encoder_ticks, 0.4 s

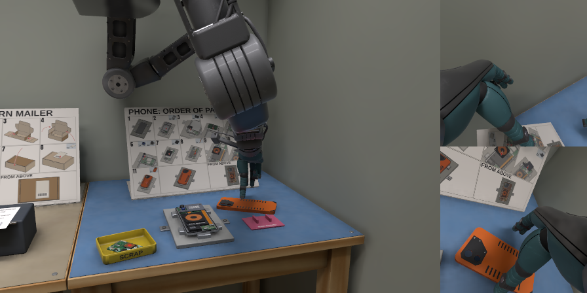R joints 19 19 -74 87 17 -39 12, 332 71 56, -1 0 -100, 52 86 0, 96, tips 15 -12 123, 24 103 125, 6 106 125, -10 40 66. L joints -11 19 -8 139 6 -89 20, 402 220 329, 0 0 -100, -100 0 0, 96, tips 15 12 123, 21 -106 124, 4 -106 125, -13 -107 122. Torso joints 589. Base. Camera -23 -805 368, 30 93 -20, 95 -30 1
2262,2269,1208,3043,2244,1604,2186,96,15,-12,123,24,103,125,6,106,125,-10,40,66,1920,2264,1955,3635,2119,1037,2271,96,15,12,123,21,-106,124,4,-106,125,-13,-107,122,589,0,0,2048

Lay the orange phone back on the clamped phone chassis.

2257,2246,1203,2973,2243,1653,2175,90,15,-8,124,24,101,125,6,102,125,-10,40,67,1920,2264,1955,3635,2119,1037,2271,96,15,12,123,21,-106,124,4,-106,125,-13,-107,122,589,0,0,2048
